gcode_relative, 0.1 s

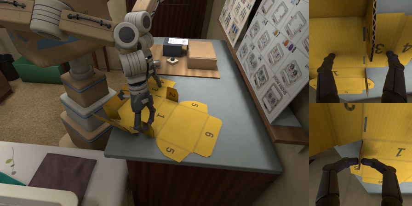R 571 -112 45, 25 -5 -97, -18 98 -10, 3, tips 0 -11 130, 0 9 130. L 440 74 16, 17 3 -98, -18 98 0, 126, tips 0 75 146, 0 -74 146. Base. Camera 844 -422 535, -46 58 -67, 78 62 1

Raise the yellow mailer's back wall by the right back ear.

T1 G91 G1 X0.0 Y0.0 Z0.0 A0.0 B0.0 C0.0 S0.0
T1 M100 (thumb) 0.0 1.2 0.1
T2 G91 G1 X0.1 Y-0.2 Z-0.6 A0.0 B0.0 C0.0 S117.5
